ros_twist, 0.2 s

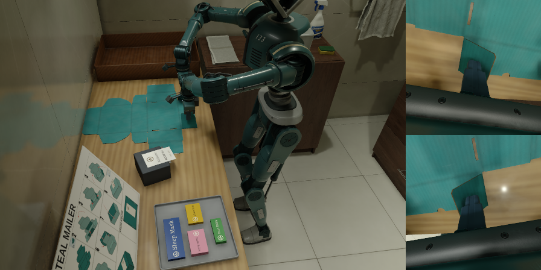R 410 -155 55, -1 14 -99, 1 -99 -14, 0. L 406 42 54, 0 -13 -99, 1 -99 13, 0. Base. Camera 505 1235 986, -10 -75 -66, -99 13 1

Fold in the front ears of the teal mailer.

right_twist: {linear: {x: 0.000, y: 0.073, z: -0.084}, angular: {x: 0.34, y: 0.04, z: 0.00}}
right_gripper: {position: 0.000}
left_twist: {linear: {x: 0.001, y: -0.070, z: -0.084}, angular: {x: -0.34, y: -0.03, z: 0.00}}
left_gripper: {position: 0.001}
cmd_vel: {linear: {x: 0.000, y: 0.000}, angular: {z: 0.00}}
